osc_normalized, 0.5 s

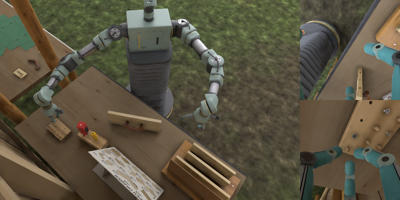R 446 -681 833, 7 -6 -100, 64 -76 10, 21, tips 0 -23 147, 14 8 147, -14 8 146. L 616 238 956, -14 -3 -99, 97 22 -14, 125, tips 0 35 146, 76 -44 144, -76 -44 144. Base. Camera 1151 -135 2141, -51 7 -86, 11 99 2

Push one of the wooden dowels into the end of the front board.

[-0.001, -0.003, 0.001, 0.000, 0.000, 0.000, 1.00, 0.000, 0.101, -0.045, -0.130, -0.076, -0.076, 0.128, -0.072, -0.075, 0.000, 0.000, 0.000, 0.000, 0.000, 0.000, -0.75, 0.000, 0.000, 0.000, 0.000, 0.000, 0.000, 0.000, 0.000, 0.000, 0.000, 0.000, 0.000]
